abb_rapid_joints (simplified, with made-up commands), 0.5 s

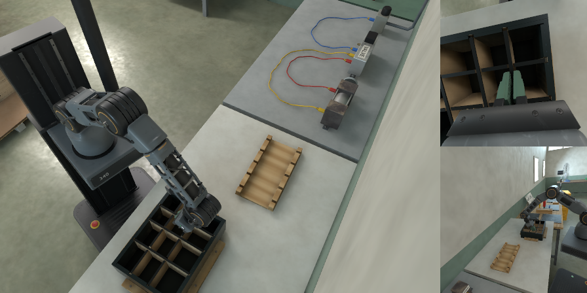R joints -9 50 87 -4 73 -6, 481 54 931, -48 -13 -87, -28 96 1, 5. Torso joints 577. Base. Camera 886 -161 1933, -43 40 -81, 68 73 0
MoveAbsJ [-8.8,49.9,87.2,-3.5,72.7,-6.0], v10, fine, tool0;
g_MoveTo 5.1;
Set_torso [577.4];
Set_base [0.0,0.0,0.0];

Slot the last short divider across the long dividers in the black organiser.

MoveAbsJ [-8.8,49.8,87.3,-3.5,72.6,-6.0], v10, fine, tool0;
g_MoveTo 20.1;
Set_base [0.2,0.0,0.0];
